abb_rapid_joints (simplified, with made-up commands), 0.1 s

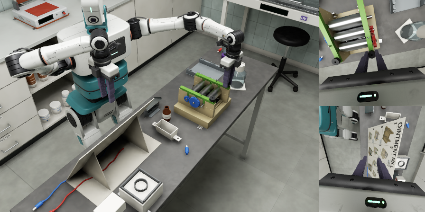R joints 135 42 -103 98 -54 103 144, 401 -200 315, 0 0 -100, 100 4 0, 40. L joints 105 43 -99 55 -82 97 -164, 579 395 164, 0 0 -100, -7 100 0, 26. Torso joints 378. Base. Camera 1238 -720 1122, -54 52 -66, 69 72 0
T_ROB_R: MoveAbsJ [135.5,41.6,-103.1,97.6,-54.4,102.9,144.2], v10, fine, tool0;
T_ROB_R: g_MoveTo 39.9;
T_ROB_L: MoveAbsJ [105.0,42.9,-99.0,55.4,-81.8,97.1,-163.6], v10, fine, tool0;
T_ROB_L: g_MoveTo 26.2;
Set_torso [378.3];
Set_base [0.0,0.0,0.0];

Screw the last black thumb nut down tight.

T_ROB_L: MoveAbsJ [105.1,43.0,-99.0,55.7,-81.8,97.1,-163.2], v20, fine, tool0;
T_ROB_L: g_MoveTo 39.2;
